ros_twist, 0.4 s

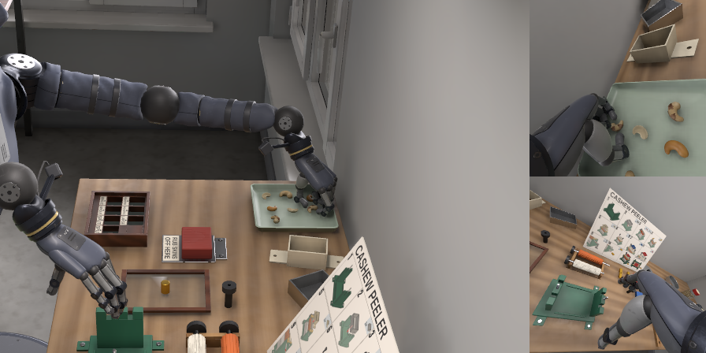R 503 -403 215, 0 0 -100, 100 0 0, 96, tips 15 -12 123, 21 106 124, 4 106 125, -13 107 122, -28 104 102. L 764 296 -1, 0 0 -100, -88 47 0, 15, tips 17 -26 106, 17 -68 107, 6 -44 74, -10 -40 66, -22 -39 60. Base. Camera 988 -1451 1121, -17 85 -51, 97 23 6

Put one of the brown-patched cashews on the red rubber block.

right_twist: {linear: {x: 0.000, y: 0.000, z: 0.000}, angular: {x: 0.00, y: 0.00, z: 0.00}}
right_gripper: {position: 0.096}
right_thumb: {thumb_x: 0.000, thumb_y: 0.000, thumb_z: 0.000}
right_index: {index_x: 0.000, index_y: 0.000, index_z: 0.000}
right_middle: {middle_x: 0.000, middle_y: 0.000, middle_z: 0.000}
right_ring: {ring_x: 0.000, ring_y: 0.000, ring_z: 0.000}
right_little: {little_x: 0.000, little_y: 0.000, little_z: 0.000}
left_twist: {linear: {x: -0.001, y: 0.000, z: 0.003}, angular: {x: 0.00, y: 0.00, z: 0.00}}
left_gripper: {position: 0.008}
left_thumb: {thumb_x: 0.000, thumb_y: -0.014, thumb_z: 0.000}
left_index: {index_x: 0.000, index_y: 0.010, index_z: 0.001}
left_middle: {middle_x: 0.000, middle_y: 0.000, middle_z: 0.000}
left_ring: {ring_x: 0.000, ring_y: 0.000, ring_z: 0.000}
left_little: {little_x: 0.000, little_y: 0.000, little_z: 0.000}
cmd_vel: {linear: {x: 0.000, y: 0.000}, angular: {z: 0.000}}
